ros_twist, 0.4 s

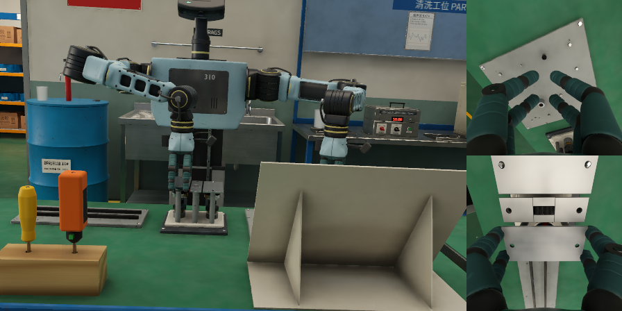R 427 -25 114, 0 0 -100, 100 0 0, 99, tips 18 -57 131, 19 58 131, -19 58 131, -19 -57 132. L 462 376 125, 0 0 -100, 92 -40 0, 13, tips 18 15 132, 19 -15 131, -19 -15 131, -19 15 131. Base. Camera 1563 62 415, -98 4 -19, 4 100 5

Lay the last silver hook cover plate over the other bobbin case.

right_twist: {linear: {x: 0.001, y: -0.005, z: 0.000}, angular: {x: 0.00, y: 0.00, z: 0.00}}
right_gripper: {position: 0.084}
right_thumb: {thumb_x: 0.000, thumb_y: 0.000, thumb_z: 0.000}
right_index: {index_x: 0.000, index_y: 0.000, index_z: 0.000}
right_middle: {middle_x: 0.000, middle_y: 0.000, middle_z: 0.000}
right_ring: {ring_x: 0.000, ring_y: 0.000, ring_z: 0.000}
left_twist: {linear: {x: 0.000, y: 0.000, z: 0.000}, angular: {x: 0.00, y: 0.00, z: 0.00}}
left_gripper: {position: 0.013}
left_thumb: {thumb_x: 0.000, thumb_y: 0.000, thumb_z: 0.000}
left_index: {index_x: 0.000, index_y: 0.000, index_z: 0.000}
left_middle: {middle_x: 0.000, middle_y: 0.000, middle_z: 0.000}
left_ring: {ring_x: 0.000, ring_y: 0.000, ring_z: 0.000}
cmd_vel: {linear: {x: 0.000, y: 0.000}, angular: {z: 0.000}}
